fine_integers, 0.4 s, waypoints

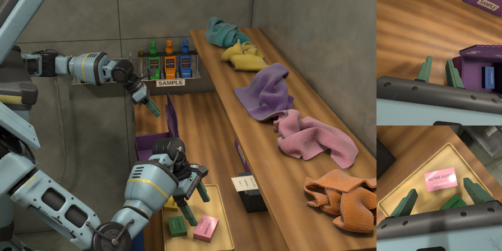R 537 -311 80, 31 -34 -89, -73 -69 1, 101. L 628 234 115, 51 -32 -80, -36 -92 14, 30. Base. Camera 76 -1160 937, 38 77 -51, 90 -44 1
53663,-31060,7998,26431,-11383,6361,10137,62777,23410,11547,27288,-4542,8539,3022,0,0,0

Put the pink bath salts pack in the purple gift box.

54866,-32831,2215,26447,-11443,6483,10137,62776,23387,11550,27289,-4544,8538,3022,-1,0,0
